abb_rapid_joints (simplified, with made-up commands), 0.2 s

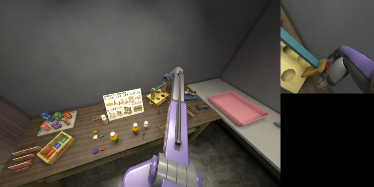R joints 36 93 310 31 -66 -65, 809 -432 254, 9 -12 -99, 93 36 5, 45, tips 15 4 122, 15 91 122, 7 36 86, -8 31 78, -18 32 71. Torso joints 691. Base. Camera 36 143 897, 70 -23 -67, -31 -95 0
MoveAbsJ [35.8,92.9,310.3,31.0,-66.0,-65.3], v10, fine, tool0;
g_MoveTo 44.9;
Set_thumb [15.2,3.9,121.6];
Set_index [15.3,91.4,121.6];
Set_middle [6.7,36.2,86.4];
Set_ring [-8.4,31.2,78.1];
Set_little [-18.4,32.1,70.6];
Set_torso [690.7];
Set_base [0.0,0.0,0.0];

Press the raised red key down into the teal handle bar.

MoveAbsJ [35.8,91.5,308.5,32.0,-64.6,-66.3], v80, fine, tool0;
g_MoveTo 45.3;
Set_thumb [15.2,3.7,121.6];
Set_index [15.3,92.1,121.6];
Set_middle [6.7,36.3,86.6];
Set_ring [-8.5,31.0,77.2];
Set_little [-18.1,32.4,70.5];
